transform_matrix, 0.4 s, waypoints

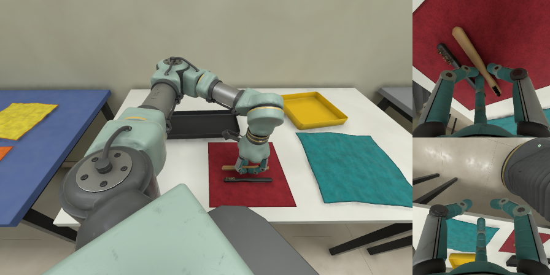R 472 -233 150, 0 0 -100, -57 82 0, 40, tips 0 -28 147, 24 14 146, -24 14 146. L 375 227 23, 0 0 -100, 61 79 0, 15, tips 0 21 147, 9 -9 143, -9 -9 143. Base. Head 52 46. Camera 75 64 499, 42 55 -72, 79 -61 0
right matrix: -0.820 -0.573 0.001 0.472 -0.573 0.820 0.005 -0.233 -0.003 0.004 -1.000 0.150; gripper: 0.040; thumb: 0.000 -0.028 0.147; index: 0.024 0.014 0.146; middle: -0.024 0.014 0.146
left matrix: -0.795 0.607 -0.004 0.375 0.607 0.795 0.002 0.227 0.004 -0.001 -1.000 0.023; gripper: 0.015; thumb: 0.000 0.021 0.147; index: 0.009 -0.009 0.143; middle: -0.009 -0.009 0.143
base: 0.000 0.000 0.000
head: 0.909 0.804

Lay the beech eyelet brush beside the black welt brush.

right matrix: -0.820 -0.573 -0.001 0.472 -0.573 0.819 0.005 -0.233 -0.003 0.005 -1.000 0.150; index: 0.024 0.014 0.147; middle: -0.025 0.014 0.147
left matrix: -0.707 0.707 -0.004 0.387 0.707 0.707 0.001 0.200 0.004 -0.002 -1.000 0.084; gripper: 0.032; thumb: 0.000 0.029 0.147; index: 0.021 -0.014 0.146; middle: -0.020 -0.014 0.145
